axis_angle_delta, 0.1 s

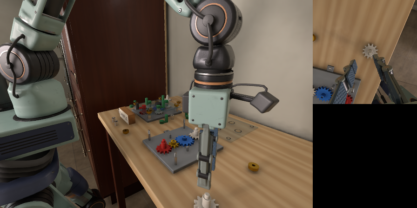R 300 -408 87, 1 0 -100, -88 -48 -1, 46. Base. Camera 61 -583 332, 52 79 -32, 82 -56 -4

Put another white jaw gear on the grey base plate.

position: -1.2 -1.3 -1.1; rotation: 0.05 -0.03 -1.00 1.7
base: 0.0 0.0 0.0
